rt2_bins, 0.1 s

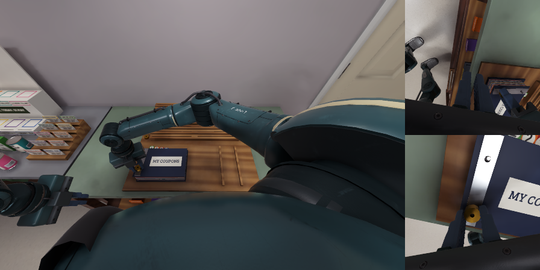R 481 15 82, 0 -1 -100, -13 -99 1, 24. L 421 186 152, 17 -23 -96, 79 -55 27, 7. Base. Head -35 49. Camera 93 -45 610, 54 -38 -75, -58 -81 0

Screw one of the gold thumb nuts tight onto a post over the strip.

0 128 128 128 128 128 86 214 128 128 128 128 128 128 235 128 128 128 128 128
